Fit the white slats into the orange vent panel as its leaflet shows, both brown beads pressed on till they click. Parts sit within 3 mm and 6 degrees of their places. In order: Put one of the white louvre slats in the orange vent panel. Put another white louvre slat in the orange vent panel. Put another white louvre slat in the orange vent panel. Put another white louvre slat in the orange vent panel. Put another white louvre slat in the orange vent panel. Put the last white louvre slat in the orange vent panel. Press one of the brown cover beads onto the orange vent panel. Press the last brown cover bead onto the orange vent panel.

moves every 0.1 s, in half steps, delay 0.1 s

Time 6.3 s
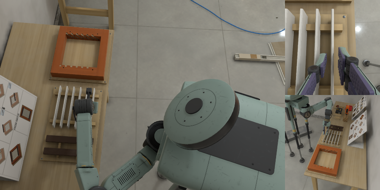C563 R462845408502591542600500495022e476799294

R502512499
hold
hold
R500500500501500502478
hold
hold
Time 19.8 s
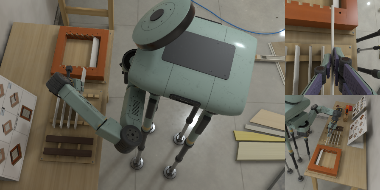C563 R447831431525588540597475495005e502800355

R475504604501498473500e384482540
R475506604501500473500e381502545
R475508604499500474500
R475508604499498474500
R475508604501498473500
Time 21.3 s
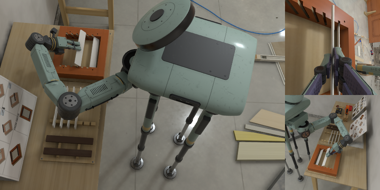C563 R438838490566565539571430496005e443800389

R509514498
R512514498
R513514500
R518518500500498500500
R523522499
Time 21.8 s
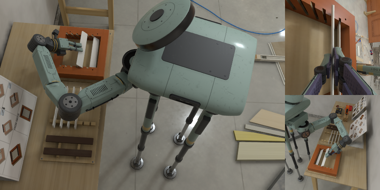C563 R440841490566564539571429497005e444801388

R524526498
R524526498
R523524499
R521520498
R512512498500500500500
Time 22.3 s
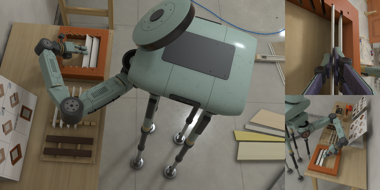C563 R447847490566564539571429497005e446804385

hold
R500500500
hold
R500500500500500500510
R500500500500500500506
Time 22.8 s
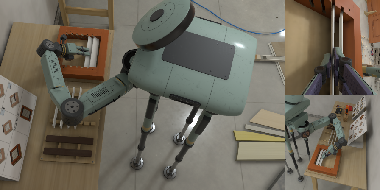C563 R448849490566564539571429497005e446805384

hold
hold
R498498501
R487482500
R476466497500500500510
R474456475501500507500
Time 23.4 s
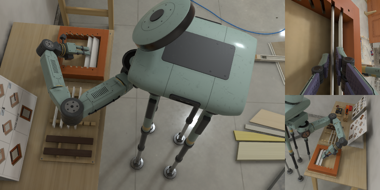C563 R447847490566564539571429497012e446804384

R477452448500500516500e536462472
R488454421501500523500e564458449
R499462406501500526500
R503472395500502528500
R505484394500502528500
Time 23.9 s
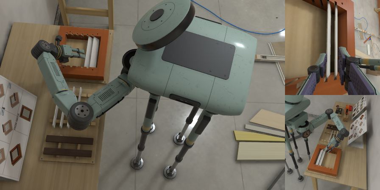C563 R443835474555573540581441497022e459796374

R505496391502502530500
R503504392502502530500e607520444
R504510390500502528500e611524451
R504512390500500528500e608534461
R503512392500500528500e606544468
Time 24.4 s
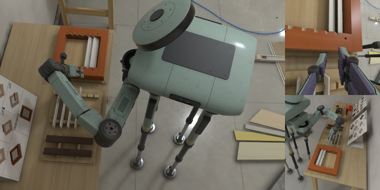C563 R444834444532585541594467495022e488800358

R502512388500502531500e606550476
R502512394500502528500e599550484
R503512404501500526500e586550493
R501508423500500521500e564540498
R500506448499502514500e544526499
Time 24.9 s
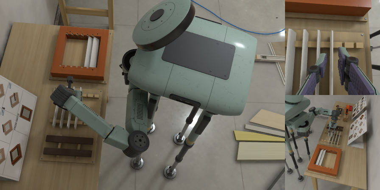C563 R444837416508590543600493495022e516813352

R499504474498502507500
R499502493
hold
hold
R501512502
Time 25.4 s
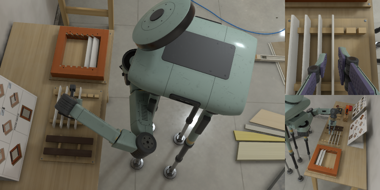C563 R445838409502591542600500495022e521816352

R501524502
R500534500
R499534498
R502528499
R500520500
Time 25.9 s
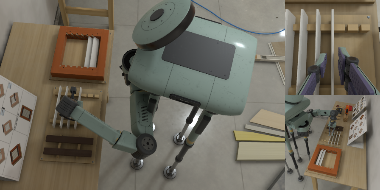C563 R445844409502591542600500495022e522820352

hold
R500502500
R500500500500500500478
hold
hold
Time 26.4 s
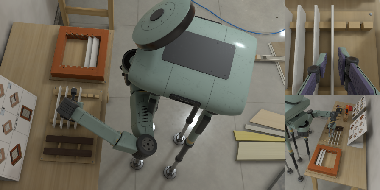C563 R445847409502591542600500494022e523822352

hold
hold
hold
hold
hold
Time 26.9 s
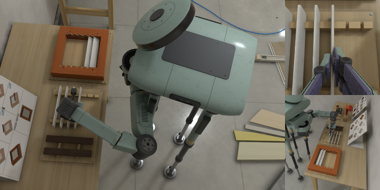C563 R445847409502591542600500495005e523822352

R500496500
R500478500502500499500
R498456501500500497500
R495436510499500490500
R492428525498500486500
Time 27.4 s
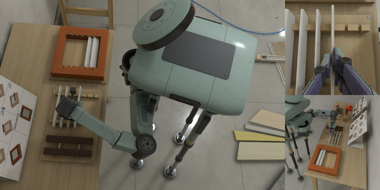C563 R445842409503590543600499495005e521819352

R485448557499500480500e433432504
R480472585499500474500e414436510
R476492599500500472500
R476502602501500473500
R475504604499500474500
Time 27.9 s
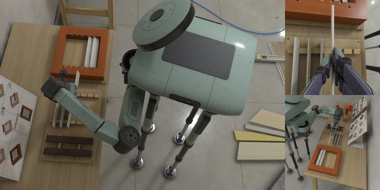C563 R440831426521589541598479495005e500802354

R477504609499500474500
R477506606501498473500e394476548
R477506603501498473500
R479506602499498474500
R478508605498500473500
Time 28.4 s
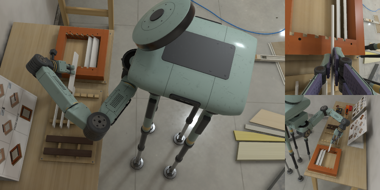C563 R434832454543581540589455495005e471795366

R477508606500500472500
R479510602501498473500
R485514594499498477500e430516569
R495518580500498482500e447512561
R506520560501498489500
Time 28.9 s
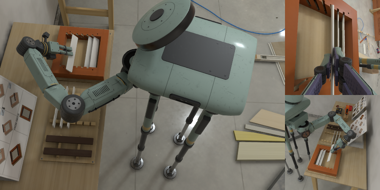C563 R429834481562568538575434496005e446798387

R514520538500498494500
R510512515
hold
hold
R503504500500500497500
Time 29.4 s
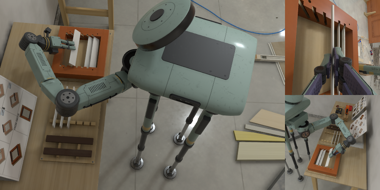C563 R430838491566564539571429497005e441800392

R506510500502502496500
R508512501
R512512498
R513512497
R514516498
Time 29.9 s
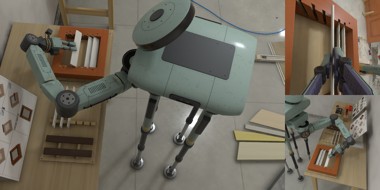C563 R432840491567563539569428496005e441802391

R517518499
R520522499
R523522499
R523522499
R520520499
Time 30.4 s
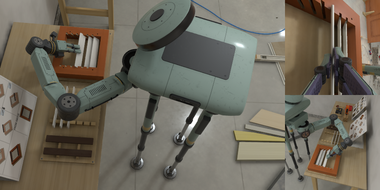C563 R437845490567563539569428496005e442804389

R517518499
R510510499
R504504499
hold
R500500500
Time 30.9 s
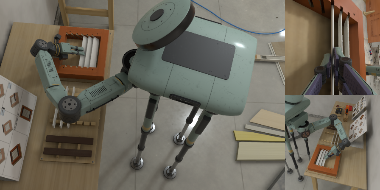C563 R441849490567563539569428496005e443806387

R500500500500500500510
R500500500500500500506
hold
hold
R497498500
R486484502
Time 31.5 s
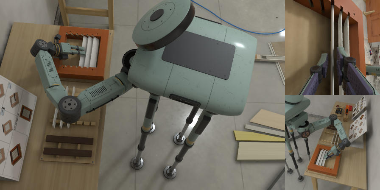C563 R441849490567563539570428496016e443806387

R475468498500500500510
R474456475500500506500
R477450448499500514500e532460473
R488452424501500523500e557456449
R498462408499500527500e573462438
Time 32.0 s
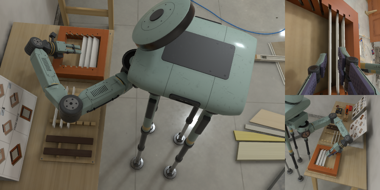C563 R436840485564566539573432496022e446800385

R502472394499500530500e588472431
R502482391499502530500e592484433
R502494391499502530500e593500437
R502504391499502530500e599508440
R502510391499502530500
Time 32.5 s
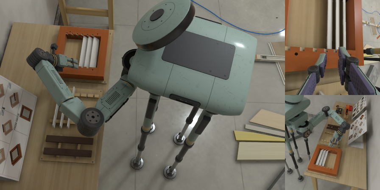C563 R435833457543581539589455496022e470795367

R501512392497502531500
R501512392497502531500
R501512392499502530500e599534469
R501512392499502530500e602538475
R501510402498502528500
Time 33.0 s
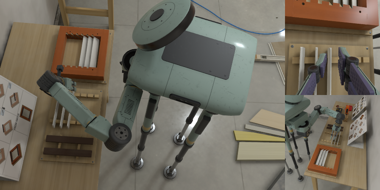C563 R436836427518591538598482495022e498802355

R501508423498500523500
R500506450499500514500
R499504474
R499502493
R500502500500500500500
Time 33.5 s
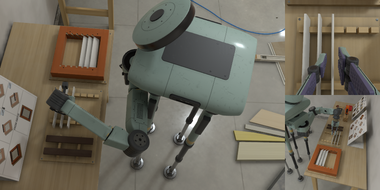C563 R436838409502593538600500495022e513810352

hold
R500502500
R500512500
R500524500
R500532500
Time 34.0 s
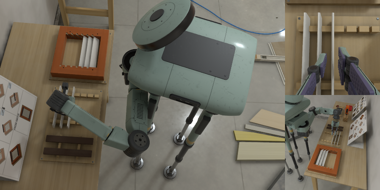C563 R436839409502593538600500495022e514811352

R500534500
R501528502
R500518500
R500510500
hold
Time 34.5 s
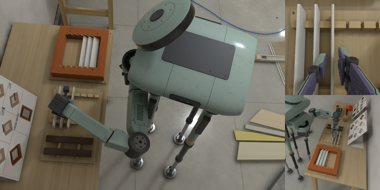C563 R436847409502593538600500495022e515816352

hold
R500500500500500500478
hold
hold
hold
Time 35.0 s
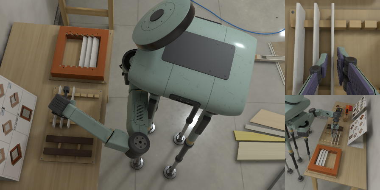C563 R436847409502593538600500495014e515816352

hold
hold
hold
hold
R500496500
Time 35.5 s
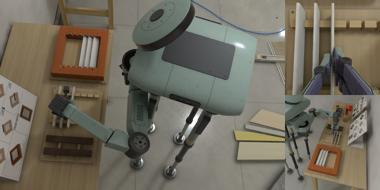C563 R436847409502593538600500495005e515816352

R500478500499500498500
R498456501499500496500
R495436510499500493500e473448505
R492426525500500487500e455436509
R487444556499500480500e431438514
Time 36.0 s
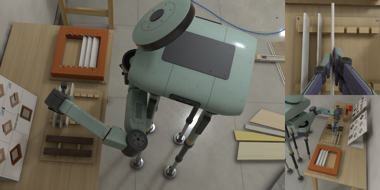C563 R436836411506593537600496495005e512809352

R482474584499500474500e407450520
R479494599500500472500e397460527
R478502605500500472500e393466535
R478504605499500474500e394476542
R478504605501500473500e395482549
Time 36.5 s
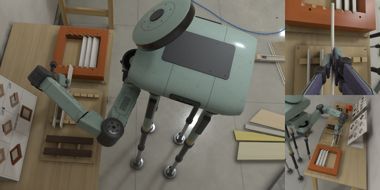C563 R431831434529589536596471495005e487796359

R478506605501500473500
R478506605501498473500
R480506606498498473500
R480506606498500473500
R478508605499500474500
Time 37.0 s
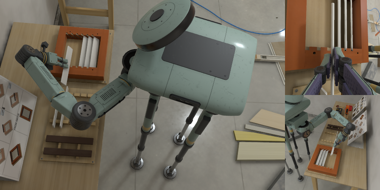C563 R425832463551579534585448496005e459793375

R480510603501498473500e421514583
R488512594501498476500
R497516583500500482500
R508520559501500489500
R514520535500498494500
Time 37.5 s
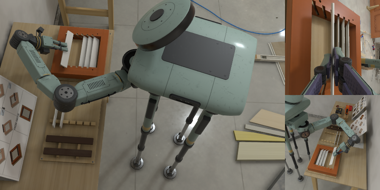C563 R422836488567567533572430496005e439798396

R512512514
hold
R500500500
hold
R500502500
R504506499
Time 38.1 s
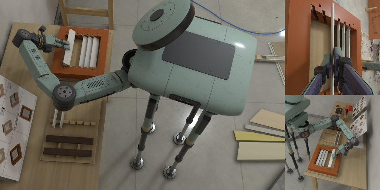C563 R424838491567566534571429496005e437800398

R509512498
R512514498
R513514500502498499500
R518518500
R523522499
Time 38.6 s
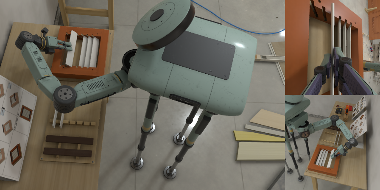C563 R427841491567565535570429497005e438801397

R524524498
R524526498
R526524499
R523522499
R513512500
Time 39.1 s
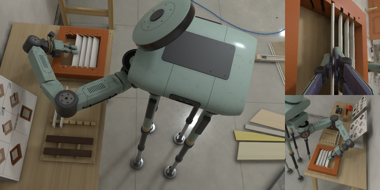C563 R433848491567565535570429497005e440804393

hold
R500500500
hold
R500500500500502500510
R500500500500502500506
R500500500500500500500
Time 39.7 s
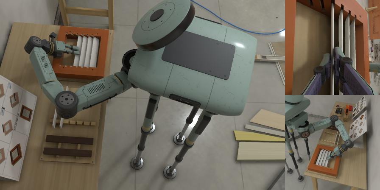C563 R434849491568565535570429496010e440805392

Re503492497
R497496500
R487484500
R476468497498500501510
R472456476498500507500
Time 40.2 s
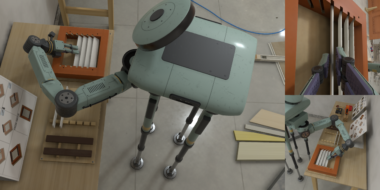C563 R432847491568565535570429496012e440803393

R477450451497502515500
R487454425497502521500
R494462406496502527500e563454442
R499472396493504529500e575456437
R500482395493504529500e578468440
